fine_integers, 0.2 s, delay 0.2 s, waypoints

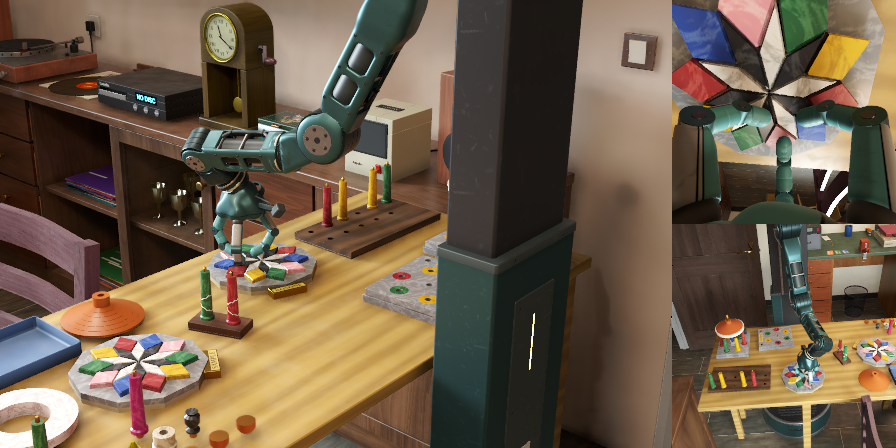R 439 50 865, 0 0 -100, 38 92 0, 32, tips 0 -24 136, 21 12 137, -21 12 136. Base. Camera -837 1210 1615, 62 -69 -37, -75 -67 0
43856,5034,86503,6143,30807,39,3185,0,-2445,13615,2078,1200,13651,-2098,1212,13622,0,0,0

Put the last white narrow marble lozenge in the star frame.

43989,4082,90575,3995,31146,-24,5982,0,-3806,14398,3345,1939,14451,-3365,1950,14421,-13,0,-5
